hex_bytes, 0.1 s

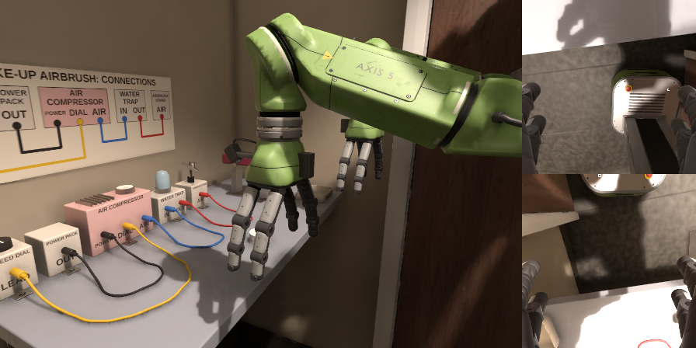R 227 176 677, 0 100 0, -59 0 -81, 126, tips 18 -74 147, 18 74 147, -18 74 147, -18 -74 147. L 24 199 403, 0 100 0, 59 0 81, 126, tips 18 74 147, 18 -74 147, -18 -74 147, -18 74 147. Base. Camera 1107, 0 23 97, 100 0 0

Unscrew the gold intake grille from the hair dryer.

7FE7FC7F87FF8008000008008008008008008008008008008008008008008037FC8017FE801000800800800800800800800800800800800800800800800
